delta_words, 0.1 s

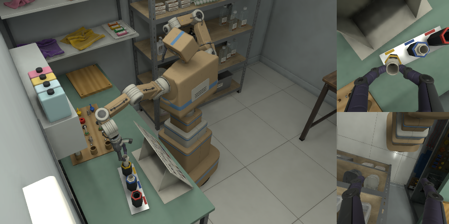R 0 1162 1891, 0 100 0, -68 0 -73, 126, tips 0 -74 146, 0 74 147. L -250 1238 973, 21 98 0, -4 0 -100, 24, tips 0 20 145, 0 -20 146. Base. Camera 1400, 0 68 73, 100 1 0

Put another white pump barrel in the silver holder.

R right 0i500500500 L down 27 near 1 tipaway 0 close 14t500485494i500523490 B500500500
